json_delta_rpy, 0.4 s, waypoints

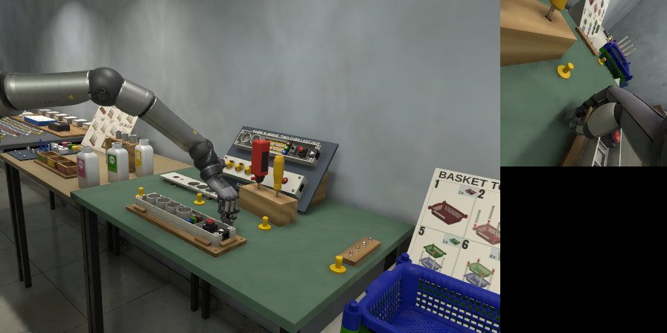R 520 -527 33, 0 0 -100, 5 -100 0, 11, tips 13 23 104, 13 56 105, 6 36 55, -8 34 50. Base. Camera -147 -1194 433, 72 64 -26, 67 -74 5

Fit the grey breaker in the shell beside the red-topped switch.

{"arm": {"position": {"x": -15.9, "y": 0.9, "z": 44.7}, "rotation": {"roll": 2.1, "pitch": -2.5, "yaw": 24.9}, "grip": 0.00, "thumb": {"thumb_x": 1.0, "thumb_y": 12.0, "thumb_z": -3.3}, "index": {"index_x": 1.5, "index_y": -12.0, "index_z": -3.8}, "middle": {"middle_x": 0.0, "middle_y": 1.0, "middle_z": -1.9}, "ring": {"ring_x": 0.0, "ring_y": 1.0, "ring_z": -2.7}}, "base": {"forward": 0.0, "left": -0.1, "turn_left": 0.0}}
